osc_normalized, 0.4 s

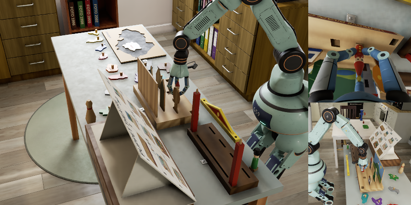R 447 -149 945, 8 8 -99, 30 95 10, 15, tips 0 -16 145, 13 7 146, -14 8 146. Base. Camera 1045 1132 1878, -29 -76 -58, -94 35 1

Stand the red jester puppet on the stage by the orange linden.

[0.035, 0.028, -0.030, -0.101, 0.091, -0.001, 0.80, 0.000, 0.000, 0.000, 0.000, 0.000, 0.000, 0.000, 0.000, 0.000, 0.000, 0.000, 0.000]
